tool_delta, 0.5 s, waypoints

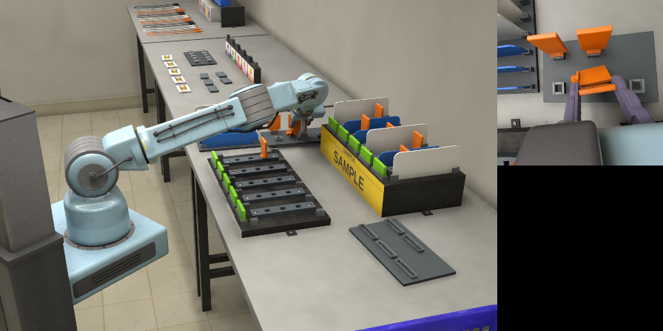R 137 695 1792, -19 77 61, 95 0 30, 43. Base. Camera 765, 0 42 91, 100 1 0

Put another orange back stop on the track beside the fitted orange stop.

R507455435479491530490 B500500500
